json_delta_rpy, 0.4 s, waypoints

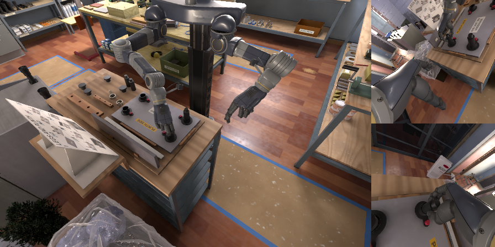R 569 158 951, 0 3 -100, 74 67 2, 22, tips 13 28 123, 25 64 124, 8 66 125, -11 43 56, -22 42 51. L 447 440 1069, 0 0 -100, -79 62 0, 96, tips 15 12 123, 23 -106 124, 6 -106 125, -10 -40 66, -22 -39 60. Base. Camera 1001 509 1605, -57 -34 -75, -48 88 -4

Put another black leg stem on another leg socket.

{"right": {"position": {"x": -0.3, "y": -2.2, "z": -10.0}, "rotation": {"roll": -1.0, "pitch": 0.7, "yaw": -0.2}, "grip": 0.08, "thumb": {"thumb_x": 7.1, "thumb_y": 42.1, "thumb_z": -21.0}, "index": {"index_x": -4.4, "index_y": -19.5, "index_z": -7.5}, "middle": {"middle_x": -2.9, "middle_y": -21.8, "middle_z": -9.8}, "ring": {"ring_x": -0.2, "ring_y": 0.3, "ring_z": -0.4}, "little": {"little_x": 0.4, "little_y": 0.0, "little_z": 0.0}}, "left": {"position": {"x": 2.4, "y": 0.8, "z": -1.4}, "rotation": {"roll": 0.0, "pitch": 0.1, "yaw": 0.0}, "thumb": {"thumb_x": -0.1, "thumb_y": -0.3, "thumb_z": 0.1}, "index": {"index_x": -0.1, "index_y": -0.1, "index_z": 0.0}, "ring": {"ring_x": 0.0, "ring_y": -0.2, "ring_z": 0.2}, "little": {"little_x": 0.9, "little_y": 0.6, "little_z": -0.4}}, "base": {"forward": 0.2, "left": 0.1, "turn_left": 0.0}}
